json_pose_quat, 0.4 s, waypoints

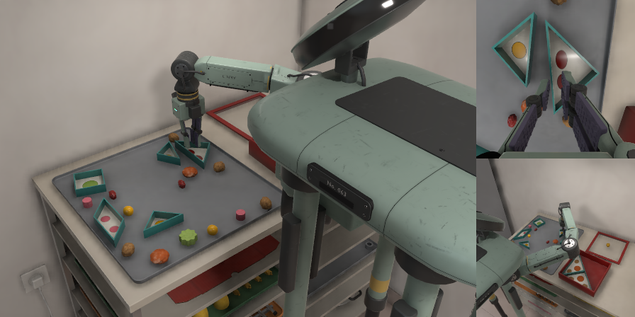R 770 -27 68, 0 0 -100, -3 -100 0, 17. Base. Camera -371 615 868, 68 -49 -55, -59 -81 -1
{"arm": {"position": [0.770, -0.027, 0.068], "rotation": [0.001, 1.000, -0.015, -0.002], "gripper": 0.017}, "base": [0.000, 0.000, 0.000]}

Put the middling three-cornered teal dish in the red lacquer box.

{"arm": {"position": [0.775, -0.019, 0.061], "rotation": [0.000, 1.000, 0.023, -0.001]}}
